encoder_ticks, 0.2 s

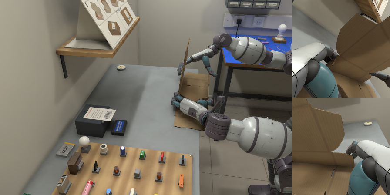R joints 9 18 3 121 46 -65 25, 554 -167 839, 4 67 -74, 100 -8 -1, 119, tips 21 -41 133, 30 153 137, 6 153 138. L joints 13 14 -1 103 86 -57 9, 572 74 846, -11 -96 -24, -99 11 1, 119, tips 21 22 147, 31 -140 148, 7 -138 150. Torso joints 514. Base. Camera 625 1035 1467, 14 -82 -55, -99 -17 -1
2145,2247,2085,3423,2570,1314,2331,119,21,-41,133,30,153,137,6,153,138,2198,2213,2034,3221,3021,1398,2145,119,21,22,147,31,-140,148,7,-138,150,514,0,0,2048

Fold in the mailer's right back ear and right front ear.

2145,2247,2088,3427,2567,1312,2337,119,21,-43,131,30,144,144,6,146,145,2199,2212,2033,3218,3023,1396,2145,119,19,19,147,30,-135,149,6,-135,150,513,0,0,2048
